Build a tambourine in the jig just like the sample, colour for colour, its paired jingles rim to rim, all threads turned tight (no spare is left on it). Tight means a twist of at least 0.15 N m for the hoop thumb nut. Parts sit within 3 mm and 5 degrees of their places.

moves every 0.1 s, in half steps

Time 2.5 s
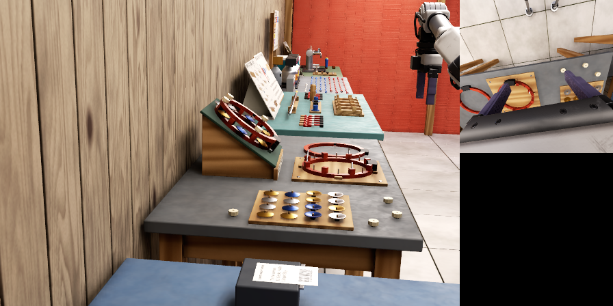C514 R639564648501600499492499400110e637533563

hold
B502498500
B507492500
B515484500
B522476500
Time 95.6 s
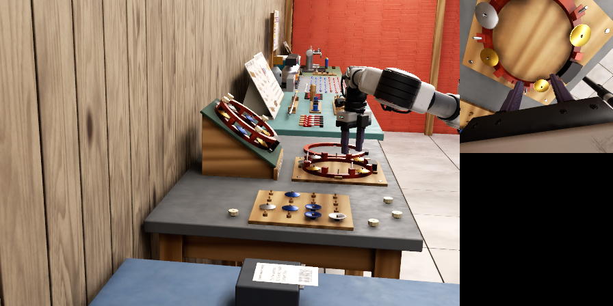C514 R598610682500600501580499560054e604548593

R457500405
R455500405498498500500
R455502405
R455502403
R455500403
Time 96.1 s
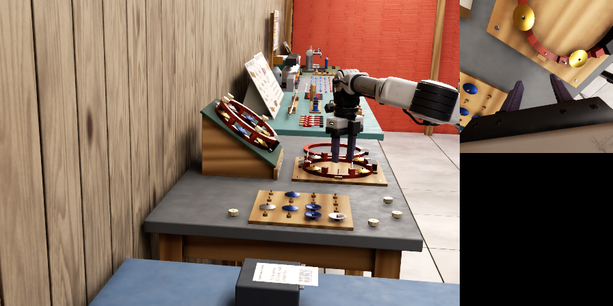C514 R586610655501600501579499561054e620553574

R455500403
R457500405498498502500
R457500405e548518464
R457500405
R457500403
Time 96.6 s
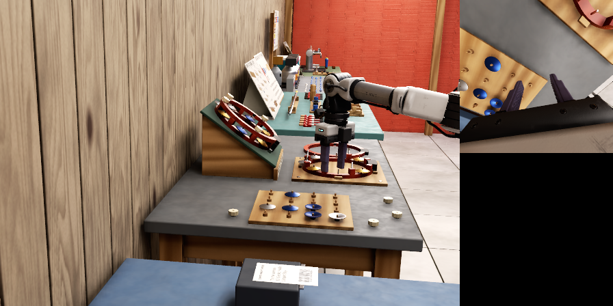C514 R576610632500600500579500562054e634558563

R455498403
R455500405
R457500405498498500500
R457500403
R459508409
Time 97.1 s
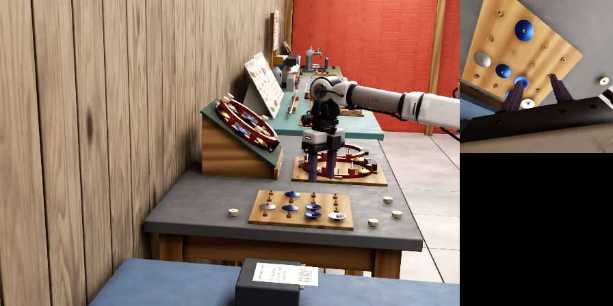C514 R563610603500600500578500562054e641560559

R462522422
R472534444
R486538471500498500500
R495528490
hold
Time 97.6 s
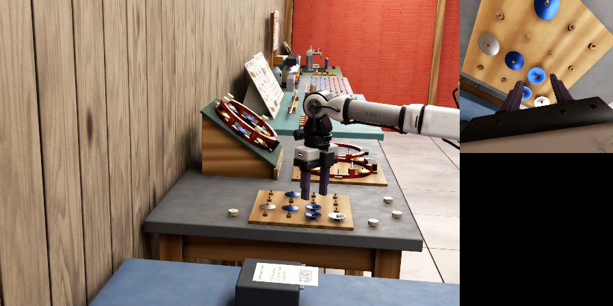C514 R558618593500600500578500563054e641564558

R500502500
hold
hold
R500510500
R500522500
R500528500
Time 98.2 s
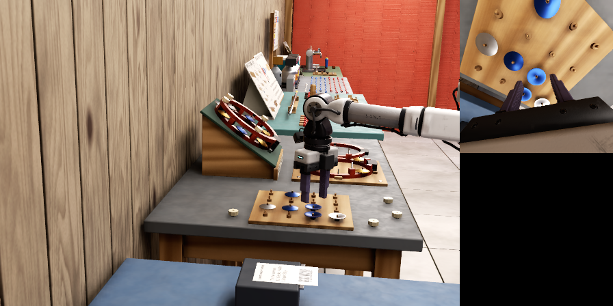C514 R558620593500600500578500563054e641565558

R500528500
R500522500
R500514502
R500506502
R500502500
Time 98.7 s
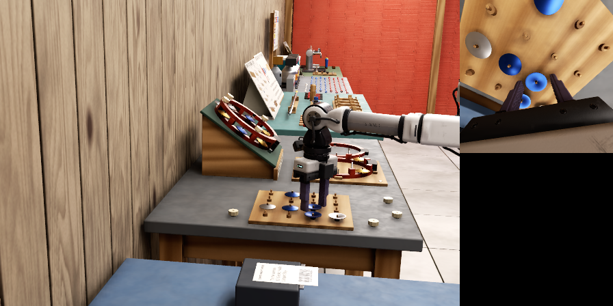C514 R558625593500600500578500563054e641568558

R500500500500500500483
hold
R500500500
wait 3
R500500500500500500495
hold
hold
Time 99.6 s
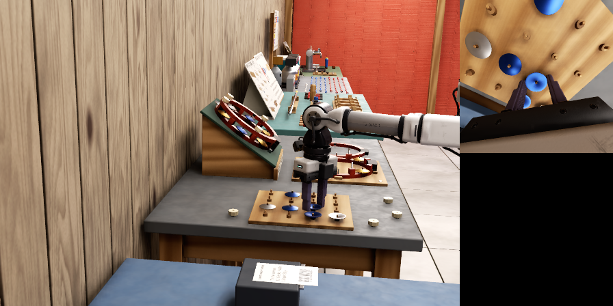C514 R558625593500600500578500563041e641568558

R500484500
R500466502
R505446510500492500500
R510434521500484500500
R520446549500480500500e494474506
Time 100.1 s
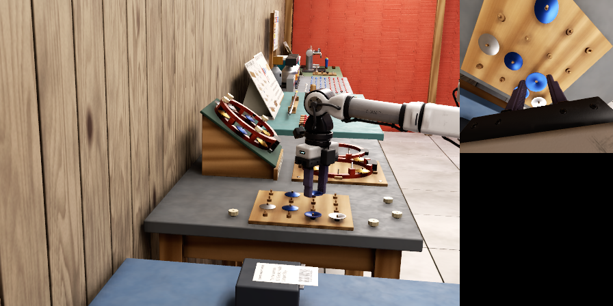C514 R559615595500600500574500567041e641562558

R528466576500480500500
R535486592500480500500
R535494596502480500500
R535500596502482500500
R535500594502482498500
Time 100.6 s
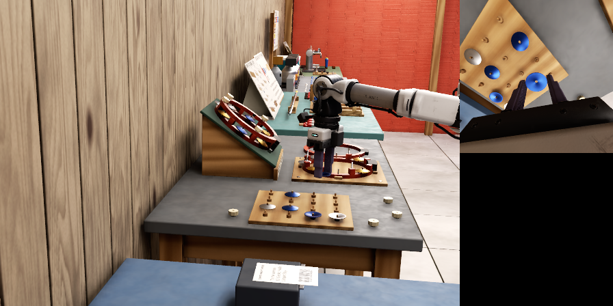C514 R567610616499600500561500579041e637558561

R537500596502480498500
R537500596500480500500
R537502596500480500500
R535500596502480500500
R535500594502480500500e451488540
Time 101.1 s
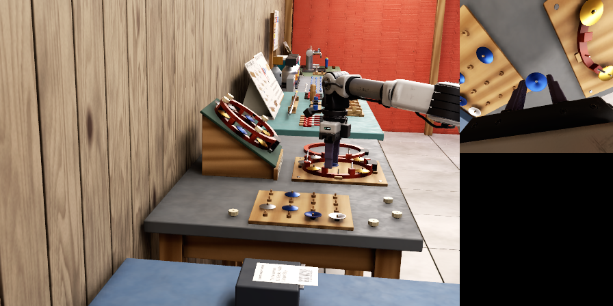C514 R576610642500600500546500589041e626552569

R537500594502480500500e447488546
R537500596502480500500
R535504592500480498500
R525522570500480498500
R515538547502480500500
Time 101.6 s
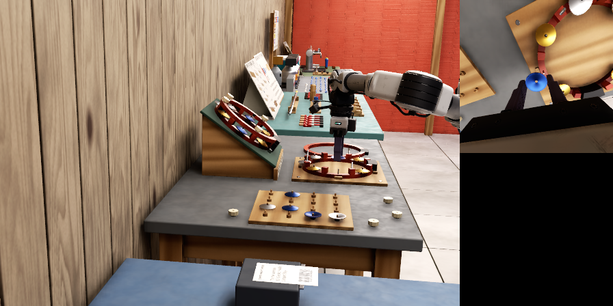C514 R585611667500600499529500596041e612548582

R508538522502480500500
R502528506500482500500
R500514500
R500504500500496500500
hold
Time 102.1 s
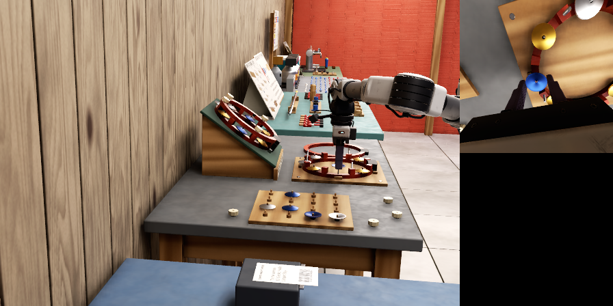C514 R587618671500600500515500599041e610550584

hold
R502502500
R502504500
R502508500
R500512500
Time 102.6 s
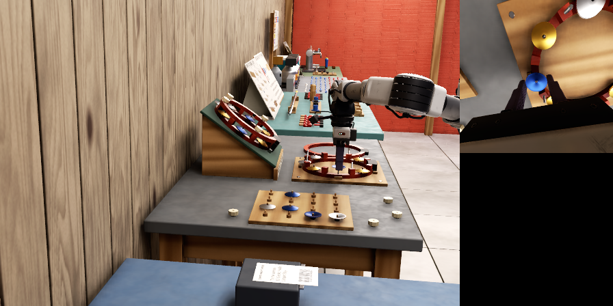C514 R587620671500600500515500599041e610550584

R500514500
R500516500
R500516500
R500514500
R500508500
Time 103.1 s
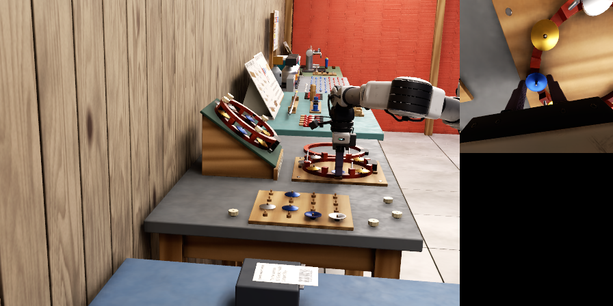C514 R587624671500600500515500599041e609552584

hold
hold
R500500500500500500513
hold
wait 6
R500496500
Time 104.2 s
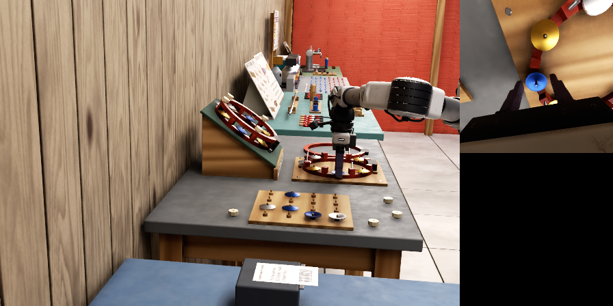C514 R587624671500600500515500599054e609552584

R500476500
R498454496
R482440479
R465440458
R447462438
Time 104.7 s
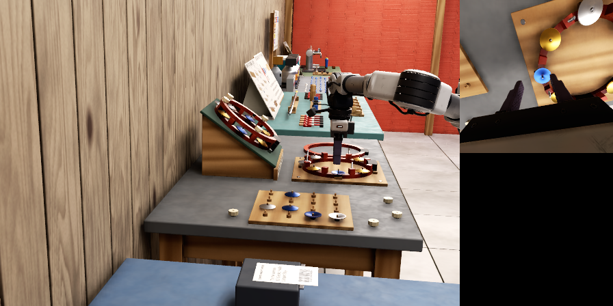C514 R583612667500600500515500599054e613547582

R436486422e531518462
R430498417e528522466
R430500417
R430500419
R430502419
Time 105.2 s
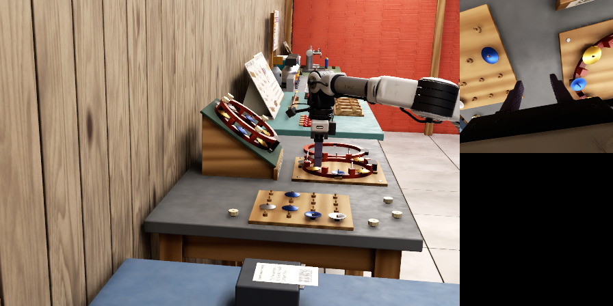C514 R565610645501600500515500599054e621551573

R430502417
R432506419
R441522430
R454540447
R472544468
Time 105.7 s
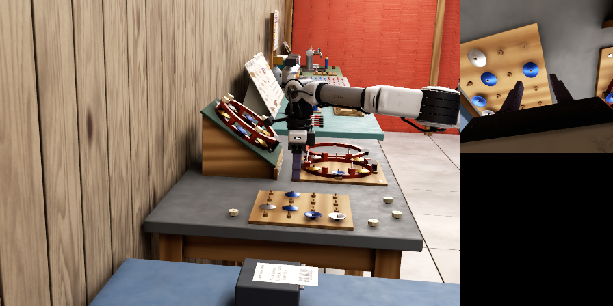C514 R550614626501600501515499599054e621556571

R489538487
R498522498
hold
hold
R500500500
R500502500
